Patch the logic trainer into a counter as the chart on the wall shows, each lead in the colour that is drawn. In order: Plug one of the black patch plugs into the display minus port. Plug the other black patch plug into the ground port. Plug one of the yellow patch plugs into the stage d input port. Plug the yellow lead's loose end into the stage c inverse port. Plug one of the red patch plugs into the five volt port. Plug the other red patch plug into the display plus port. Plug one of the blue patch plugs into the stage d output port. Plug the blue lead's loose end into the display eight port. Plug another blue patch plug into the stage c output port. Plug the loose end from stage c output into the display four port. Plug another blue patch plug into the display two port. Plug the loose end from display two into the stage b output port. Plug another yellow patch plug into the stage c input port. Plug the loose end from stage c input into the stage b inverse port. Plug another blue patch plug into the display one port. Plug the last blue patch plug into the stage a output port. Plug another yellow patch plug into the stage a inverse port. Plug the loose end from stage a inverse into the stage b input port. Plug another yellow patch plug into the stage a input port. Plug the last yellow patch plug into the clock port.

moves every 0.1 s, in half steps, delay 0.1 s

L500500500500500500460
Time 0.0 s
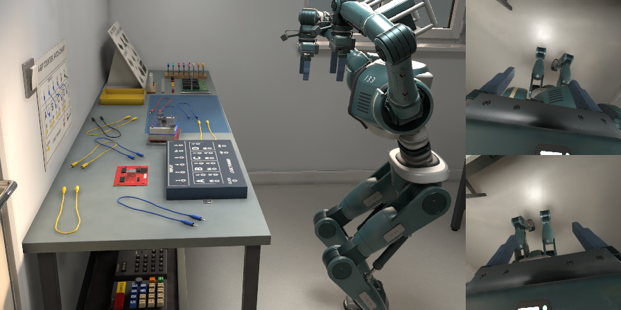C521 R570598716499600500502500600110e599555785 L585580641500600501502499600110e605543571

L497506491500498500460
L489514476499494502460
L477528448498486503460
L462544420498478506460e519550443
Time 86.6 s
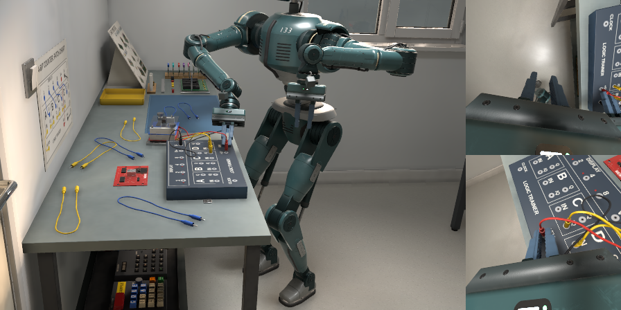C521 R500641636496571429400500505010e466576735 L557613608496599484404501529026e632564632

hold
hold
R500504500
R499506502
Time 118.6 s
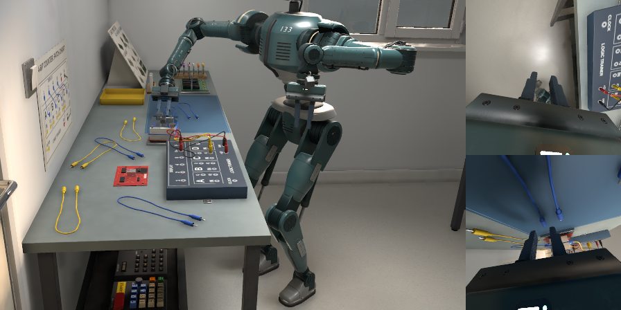C521 R433650741498571429600500497026e461571837 L556613606496599485405501531025e631563632

R501512496
R499512497
R500512500
R502512501
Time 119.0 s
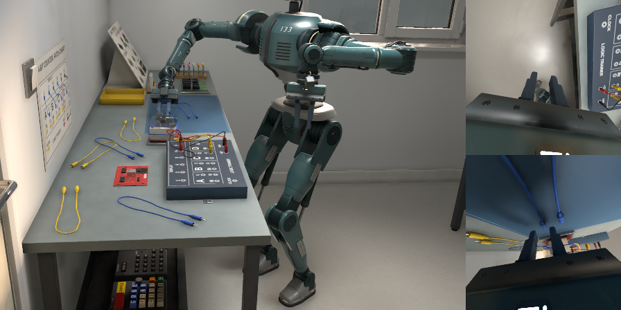C521 R433652740499570429600500498026e460572836 L556613606496599485405501531025e631563632

R499512502
R498512499
R500512500
R500512500
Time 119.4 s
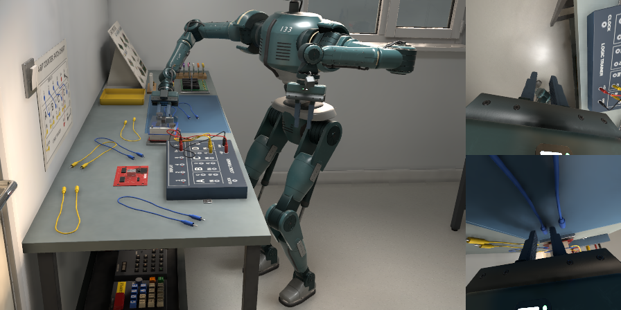C521 R433655741499571429600500498026e459573835 L556613606496599485405501531025e631563632

R500512500
R500500500
hold
hold
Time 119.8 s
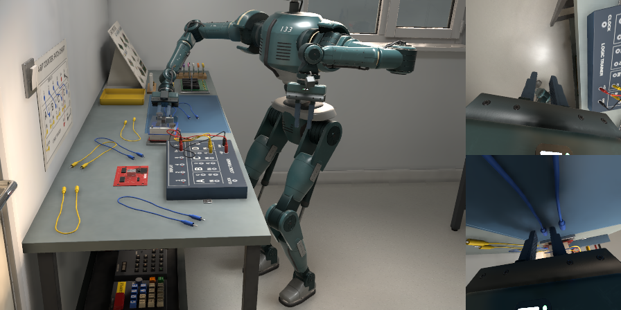C521 R433655741498570429600500498026e459573835 L556613606496599485405501531025e631563632

hold
hold
hold
R500500500500500500474
hold
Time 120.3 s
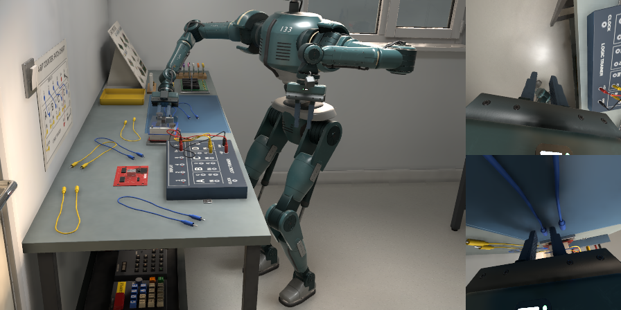C521 R433655741499571429600500498021e459573835 L556613606496599485405501531025e631563632

hold
hold
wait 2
R500494500
R500478500
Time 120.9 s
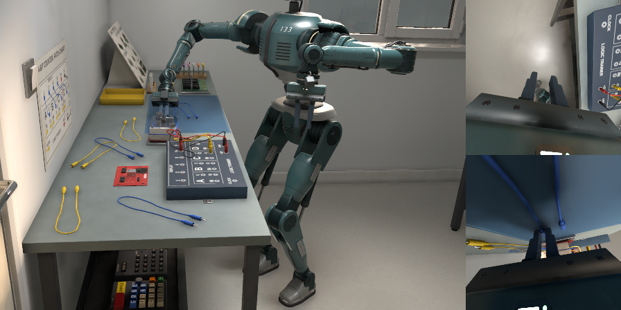C521 R433655741499571429600500498010e459573835 L556613606496599485405501531025e631563632

R501452498501498498500
R507418493506492499500
R519392482512482501500
R535384466524466504500
